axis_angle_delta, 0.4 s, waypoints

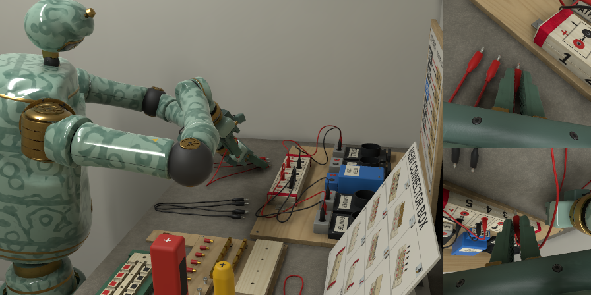R 538 -82 121, 53 21 -82, -38 92 -1, 9. L 658 59 15, 81 6 -58, 7 -100 0, 9. Base. Camera 192 -1384 625, 22 91 -34, 97 -24 -3

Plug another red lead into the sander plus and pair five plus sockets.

right position: 2.3 -1.9 1.0; rotation: -0.01 0.01 -1.00 3.2; gripper: 0.0
left position: 0.0 -0.2 4.0; rotation: -0.88 0.28 0.39 3.8; gripper: 0.0
base: 0.0 0.0 0.0
